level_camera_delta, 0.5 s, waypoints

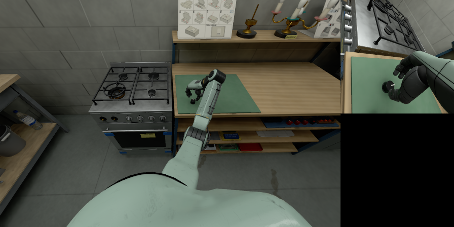R 167 596 656, 10 99 13, -72 -2 70, 43, tips 20 24 148, 31 87 150, 8 87 149, -13 48 79. Base. Head -29 50. Camera 1531, 0 77 64, 100 0 0

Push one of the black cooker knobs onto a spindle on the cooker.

R508501503485482509501t500500500r500500499 B500500500
